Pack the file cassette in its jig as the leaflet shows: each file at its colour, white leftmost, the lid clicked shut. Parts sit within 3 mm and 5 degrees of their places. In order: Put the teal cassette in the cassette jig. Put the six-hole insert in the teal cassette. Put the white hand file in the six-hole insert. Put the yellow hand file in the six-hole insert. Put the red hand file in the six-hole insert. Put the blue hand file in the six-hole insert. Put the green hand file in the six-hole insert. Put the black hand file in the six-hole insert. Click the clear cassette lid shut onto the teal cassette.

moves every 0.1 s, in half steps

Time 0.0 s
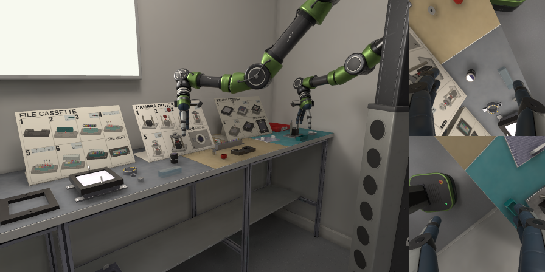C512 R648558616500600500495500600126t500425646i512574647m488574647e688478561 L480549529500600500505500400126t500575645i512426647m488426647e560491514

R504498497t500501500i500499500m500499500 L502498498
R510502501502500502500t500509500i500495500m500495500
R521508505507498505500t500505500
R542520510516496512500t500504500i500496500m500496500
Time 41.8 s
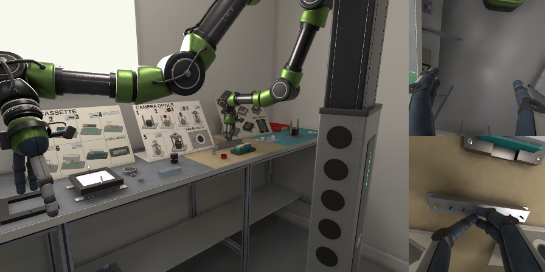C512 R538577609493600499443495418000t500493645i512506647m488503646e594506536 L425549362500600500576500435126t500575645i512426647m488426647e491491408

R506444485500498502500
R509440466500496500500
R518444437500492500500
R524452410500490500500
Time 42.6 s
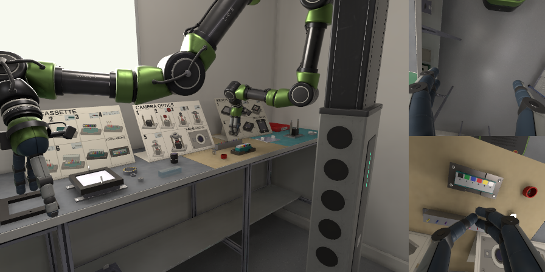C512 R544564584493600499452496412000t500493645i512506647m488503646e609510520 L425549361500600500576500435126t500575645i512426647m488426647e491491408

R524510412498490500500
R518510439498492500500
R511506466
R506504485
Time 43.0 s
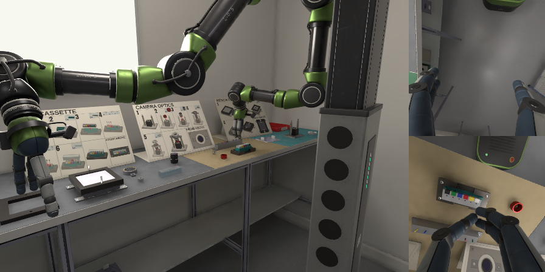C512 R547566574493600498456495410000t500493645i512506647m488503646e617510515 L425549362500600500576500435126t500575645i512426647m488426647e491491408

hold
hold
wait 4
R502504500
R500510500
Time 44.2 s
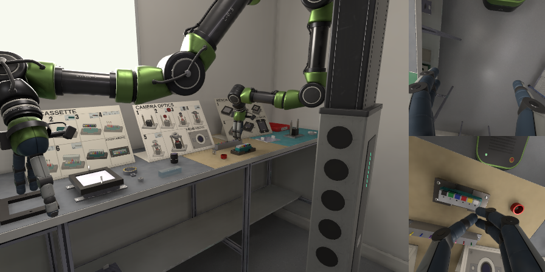C512 R546568573493600498456495410000t500493645i512506647m488503646e617510514 L425549362500600500576500435126t500575645i512426647m488426647e491491408

hold
hold
R502502500
hold
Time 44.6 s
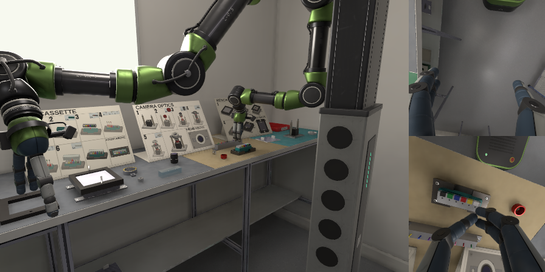C512 R547570573493600498456495410000t500493645i512506647m488503646e617510514 L425549362500600500576500435126t500575645i512426647m488426647e491491408

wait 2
R504504501
R504512501
R504520501
R504526501t500502499
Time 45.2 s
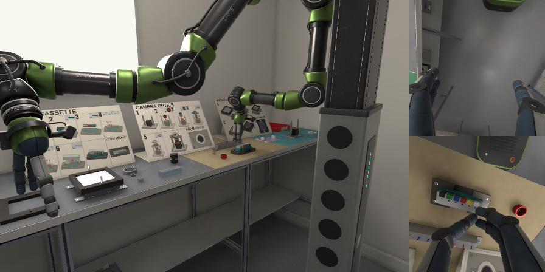C512 R547571573493600498456495410000t500493645i512506647m488503646e617510514 L425549362500600500576500435126t500575645i512426647m488426647e491491408

R504524501t500501500i500499500m500499500
R504522501t500499500i500501500m500501500
Rt500498500i500502500m500502500
Rt500496500i500504500m500504500
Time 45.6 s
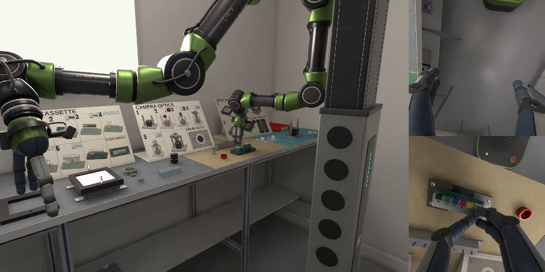C512 R547575573493600498456495410000t500491646i512507647m488504646e617510515 L425549362500600500576500435126t500575645i512426647m488426647e491491408

Rt500495500i500505500m500505500
Rt500494500i500506500m500509500
Rt500496500
hold
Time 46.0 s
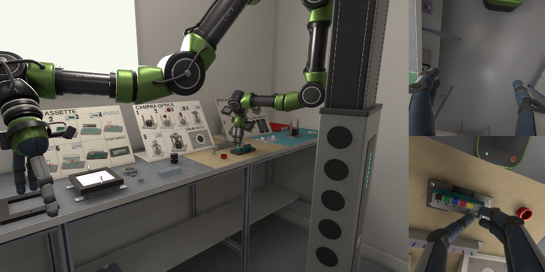C512 R547575573493600498456495410010t500486646i512513647m488511646e617510515 L425549362500600500576500435126t500575645i512426647m488426647e491491408

Ri500501499
hold
hold
R502494502
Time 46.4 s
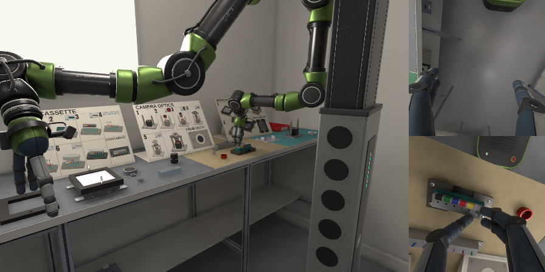C512 R547575573493600498456495410012t500485646i512514646m488514646e617510515 L425549362500600500576500435126t500575645i512426647m488426647e491491408

R503486508
R506480527500502500500
R509476551500504500500
R512482585500508500500
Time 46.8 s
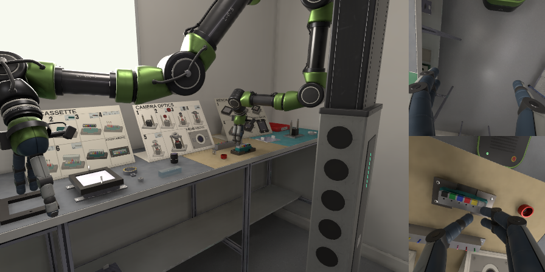C512 R547573575493600498455495411012t500485646i512514646m488514646e615510515 L425549362500600500576500435126t500575645i512426647m488426647e491491408

R516488613500510500500
R518494631502512500500
R518496641502512500500
R520500643502512500500
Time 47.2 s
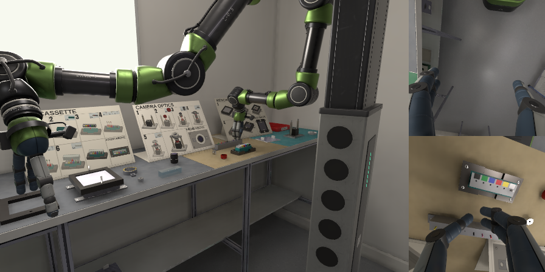C512 R549571593493600498451495413012t500485646i512514646m488514646e607510523 L425549362500600500576500435126t500575645i512426647m488426647e491491408

R519506639502512500500
R519514621502512500500
R515522597
R511528563502506500500
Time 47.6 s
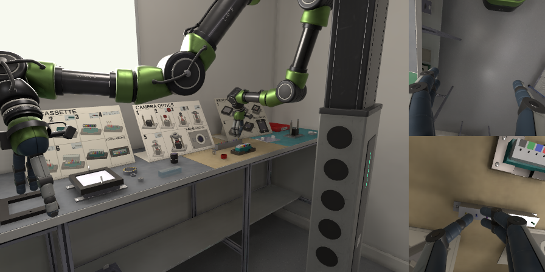C512 R552573616493600498444495417012t500485646i512514646m488514646e599507535 L425549362500600500576500435126t500575645i512426647m488426647e491491408

R507530535
R504528516
R503520506
R502512502
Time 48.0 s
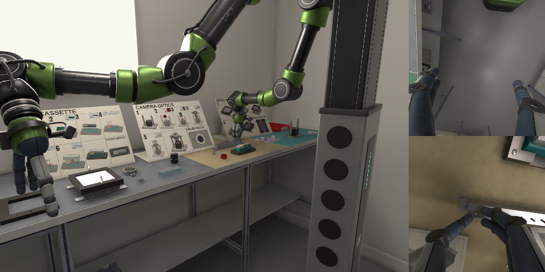C512 R552578621493600499443495418012t500485646i512514646m488514646e597506539 L425549362500600500576500435126t500575645i512426647m488426647e491491408

hold
hold
hold
Rt500505500i500496500m500496500
hold
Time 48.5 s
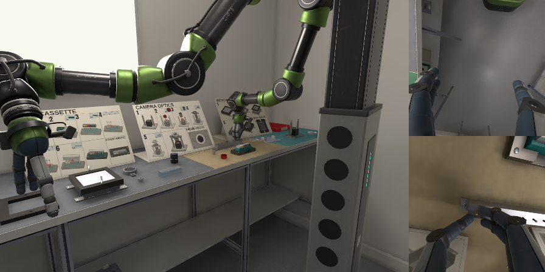C512 R552578621493600500443496418010t500486645i512513646m488513646e597506539 L425549362500600500576500435126t500575645i512426647m488426647e491491408

Ri500496500m500496500
Rt500505500i500496500m500496500
Ri500496500m500496500
Rt500504500i500496500m500495500
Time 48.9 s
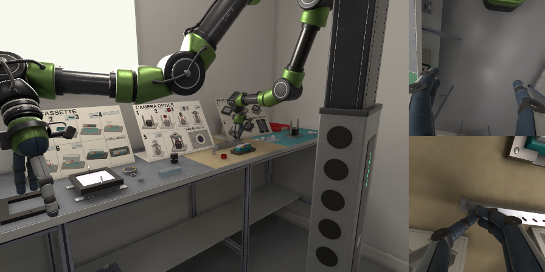C512 R552578621493600500443496418000t500493645i512508647m488507646e597506539 L425549362500600500576500435126t500575645i512426647m488426647e491491408

Rt500501500i500498500m500498500
Rt500502499i500498499m500499499
hold
Rt500504499i500497499m500499500
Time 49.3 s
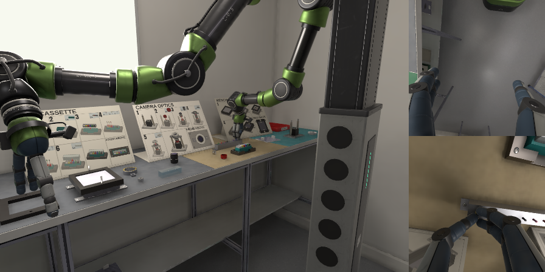C512 R552578621493600499443496418000t500493645i512508646m488506646e597506539 L425549362500600500576500435126t500575645i512426647m488426647e491491408

Rt500503499m500499500
hold
hold
R502496500
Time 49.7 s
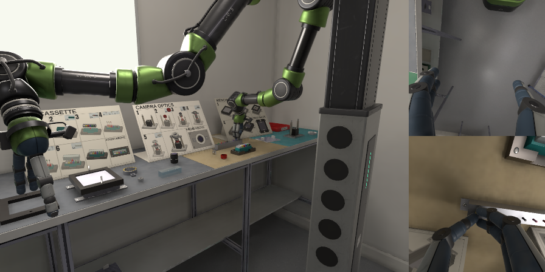C512 R552578621493600499443496418000t500494645i512507647m488505646e597506539 L425549362500600500576500435126t500575645i512426647m488426647e491491408

R502488500
R504474499
R504458497
R502446486
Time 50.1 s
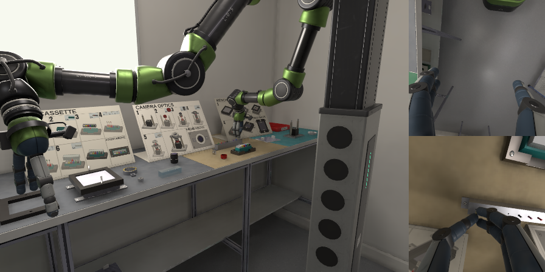C512 R552575621493600499443496418000t500494645i512508647m488505646e598506538 L425549362500600500576500435126t500575645i512426647m488426647e491491408

R500440472500498502500
R498444444500494500500
R499452417498492500500
R497466393498490500500
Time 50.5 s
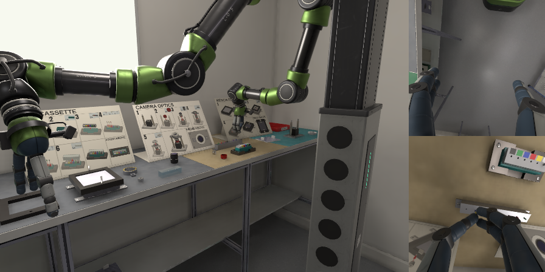C512 R551566611493600499446496416000t500494645i512508647m488505646e601508532 L425549362500600500576500435126t500575645i512426647m488426647e491491408

R495478378498490500500
R494490370500488500500
R496498367500488500500
R497506373498488500500
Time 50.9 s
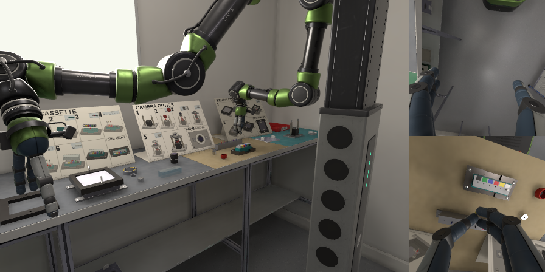C512 R550564591493600499451496413000t500494645i512508647m488505646e609510520 L425549362500600500576500435126t500575645i512426647m488426647e491491408

R496510387498490500500
R498510413498492500500
R500510441
R500506470498496502500
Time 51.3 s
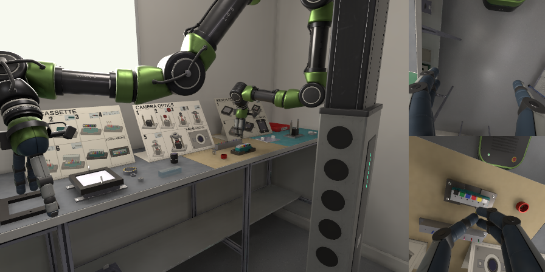C512 R550565577494600499455496411000t500494645i512508647m488505646e617510514 L425549362500600500576500435126t500575645i512426647m488426647e491491408

R502504486
hold
hold
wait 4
R503506494
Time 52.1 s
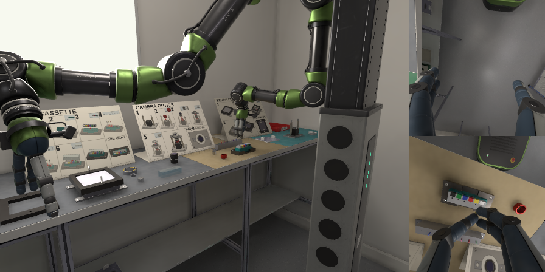C512 R550566576493600498456495410000t500494645i512508647m488505646e618510513 L425549362500600500576500435126t500575645i512426647m488426647e491491408

R504510487
R504516487
R505516493
R504516497
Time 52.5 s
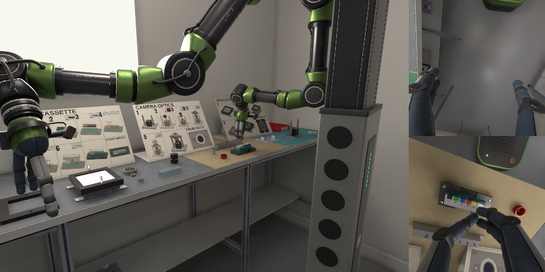C512 R550568574493600498456495410000t500494645i512508647m488505646e619510513 L425549362500600500576500435126t500575645i512426647m488426647e491491408

R504514499
R504510499
Ri500496498
hold
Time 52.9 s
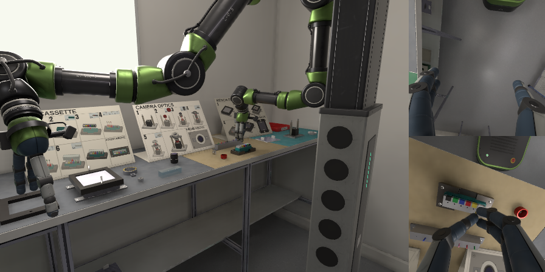C512 R550570574493600498456495410000t500494645i512508647m488505646e619510513 L425549362500600500576500435126t500575645i512426647m488426647e491491408

hold
hold
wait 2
R501502506
R502506512
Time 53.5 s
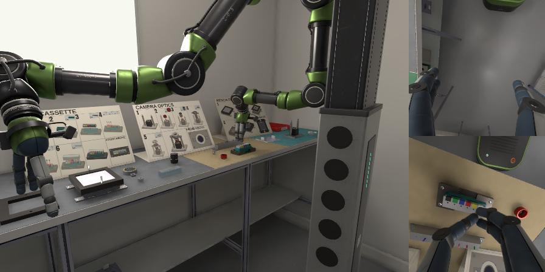C512 R550570574493600498456495410000t500494645i512507646m488505646e619510513 L425549362500600500576500435126t500575645i512426647m488426647e491491408

R502510512
R501512508
R501518504
R502522502t500501500i500497499
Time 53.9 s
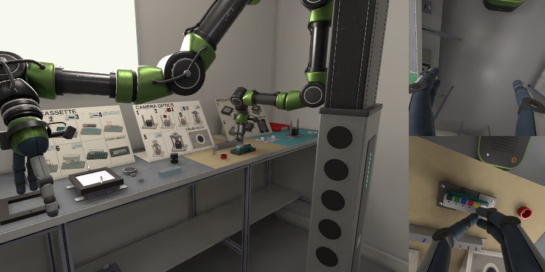C512 R550572575493600498456495410000t500494645i512507646m488505646e618510513 L425549362500600500576500435126t500575645i512426647m488426647e491491408

R502520502i500499500
R502516502t500499500i500501500m500501500
R502510502t500498500i500502500m500503500
Rt500497500i500503500m500504500
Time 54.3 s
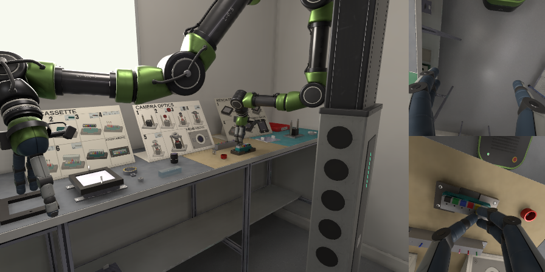C512 R550575576493600498456495410000t500493645i512509647m488506646e618510514 L425549362500600500576500435126t500575645i512426647m488426647e491491408

Rt500496500i500504500m500505500
Rt500494500i500505500m500506501
Rt500495500
Rt500496500i500502500
